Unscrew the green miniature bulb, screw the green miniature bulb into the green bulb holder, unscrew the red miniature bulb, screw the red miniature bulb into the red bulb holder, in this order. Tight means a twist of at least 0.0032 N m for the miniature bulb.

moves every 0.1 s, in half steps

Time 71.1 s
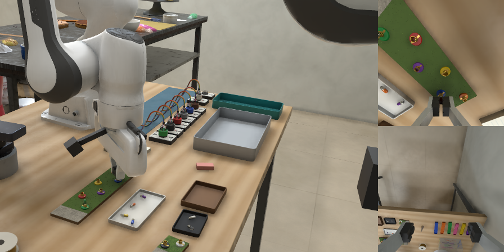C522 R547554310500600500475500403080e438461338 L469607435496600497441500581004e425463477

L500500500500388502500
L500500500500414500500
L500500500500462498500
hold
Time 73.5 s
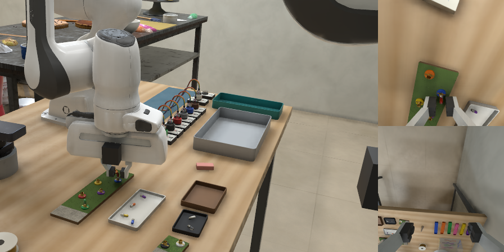C522 R547554310500600500475500403080e438461339 L469607435501600505598500479014e435460479

L500500500500610500500
L500500500500612500500
L500500500500612500500
L500500500500610500500
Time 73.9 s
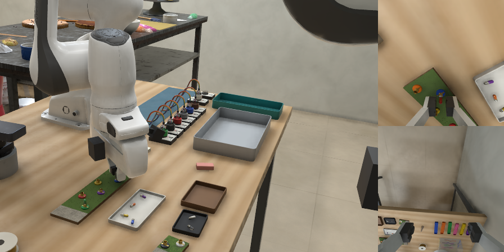C522 R547554310500600500475500403080e438461339 L469607435505600503546500411014e441459480

L502500500498610500500e526498507
L502500502500612502500
L500500500500612502500
L500500498500610500500
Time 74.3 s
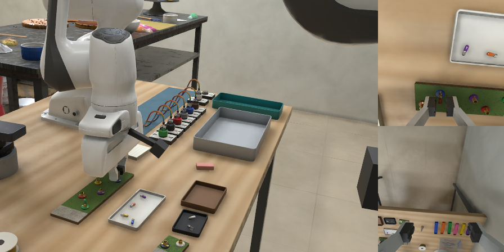C522 R547554310500600500475500403080e438461339 L469607435505600498461500408014e447459482

L500500500500610500500
L500500502500612502500
L500500502500612502500
L500500500500602502500e536502513
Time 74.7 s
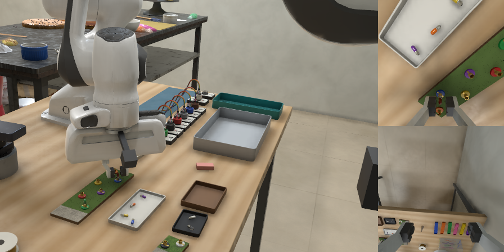C522 R547554310500600500475500403080e438461339 L469607435502600496404501470014e455459485

L502502500500562502500
hold
L500500500500500500500
hold
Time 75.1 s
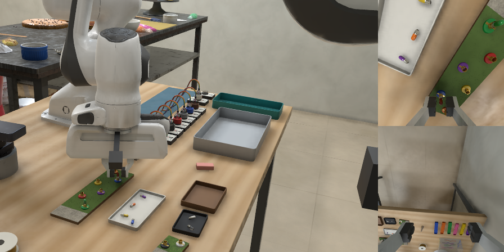C522 R547554310500600500475500403080e438461339 L469607435501600495401500488014e458459485

hold
L500500502500498500495
hold
L500500500500500500495
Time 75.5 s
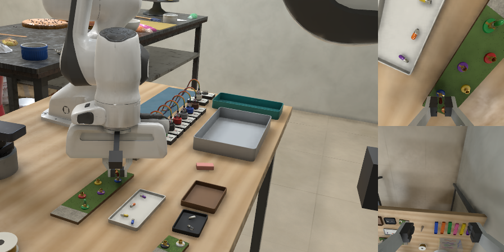C522 R547554310500600500475500403080e438461339 L469607435501600495401500487008e458459485

L500500500500500500497
hold
hold
L500500500500500500497
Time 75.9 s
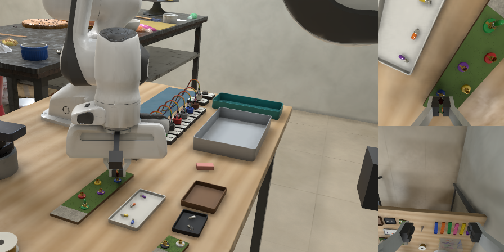C522 R547554310500600500475500403080e438461339 L469607435501600495401500487005e458459485

hold
L500500500500492500500
L502500498500452500504
L502500498500408500500
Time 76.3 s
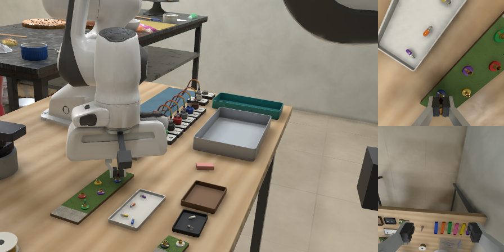C522 R547554310500600500475500403080e438461339 L469607435501600496404500471004e457459485

L500500500500390500500
L500500500500388500500
L500500500500388500500
L500500500500390498500e456502487
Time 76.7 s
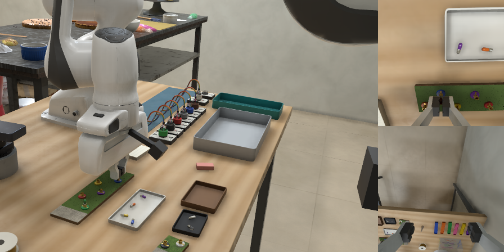C522 R547554310500600500475500403080e438461338 L469607435504600498471499404004e450459483

L500500502500390498500e454502487
L498502500500388498500
L498502500502388500500
L498500500502390500500
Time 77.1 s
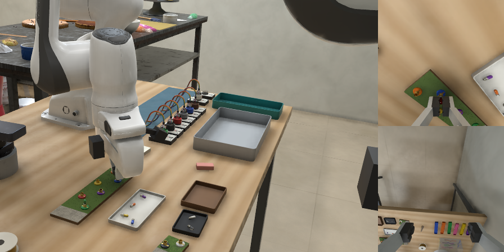C522 R547554310500600500475500403080e438461338 L469607435504600503555500417004e442459481

L500500500500390500500
L500500500500388498500e470506491
L500500500500388500500e468506491
L500500500500390500500
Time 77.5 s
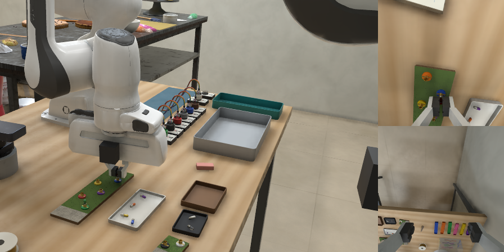C522 R547554310500600500475500403080e438461338 L469607435500600504599500489004e436460479

L500500500502390500500
L498502500502388500500
L498502500500388500500
L500500500500390500500e478506496
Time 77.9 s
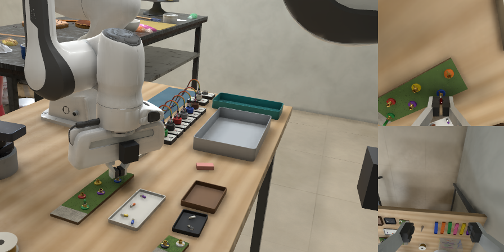C522 R547554310500600500475500403080e438461338 L469607435497600504579500561004e432461479

L500500500500390500500e476506494
L500500500500388500500e480506496
L500502500500388500500e482506496
L500500500500388500500e480506496
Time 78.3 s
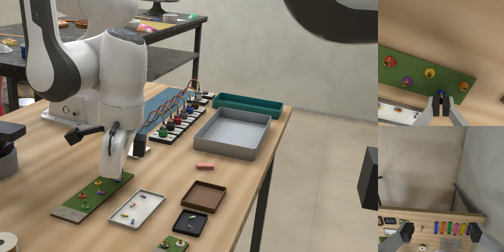C522 R547554310500600500475500403080e438461338 L469607435495600499492500600004e427462478

L500500500500388500500e480506498
L500502500500390500500e480506496
L500502500500390500500e480508498
L500500500500396500500e480508498
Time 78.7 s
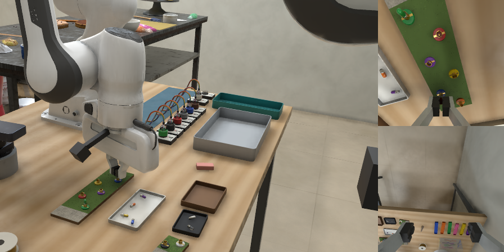C522 R547554310500600500475500403080e438461338 L469607435498600496419500558004e422463477

L500500500500438502500e486504498
L500502500500482500500e496502498
L500502500500498500500e500500498
hold
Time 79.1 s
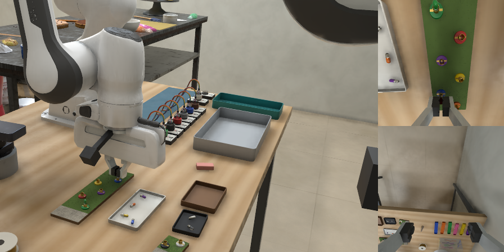C522 R547554310500600500475500403080e438461339 L469607435498600496409500542004e421464477

hold
L500500500500502500510
hold
hold
hold
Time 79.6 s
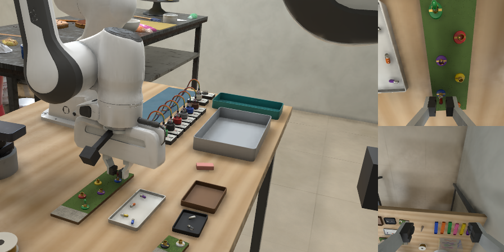C522 R547554310500600500475500403080e438461339 L469607435498600496410500543014e421464477

L500500500500508500500
L500500500500548500500
L500500500500592500500
L500500500500612500500e518494502
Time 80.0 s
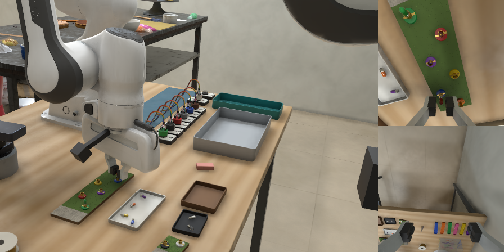C522 R547554310500600500475500403080e438461339 L469607435497600496424500565014e423463477

L500500500500614500500
L500500500500612500500
L502500500500612500500
L500500500500612500500e514496502
